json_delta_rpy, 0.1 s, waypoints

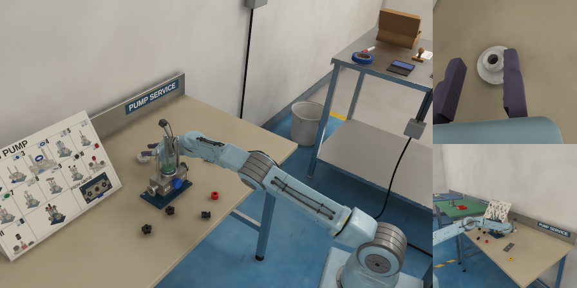R 923 -160 837, 93 9 -35, 10 -100 -1, 41. Base. Camera 220 840 1752, 32 -74 -59, -90 -42 5

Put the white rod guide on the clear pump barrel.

{"arm": {"position": {"x": 5.9, "y": 2.3, "z": -8.0}}}
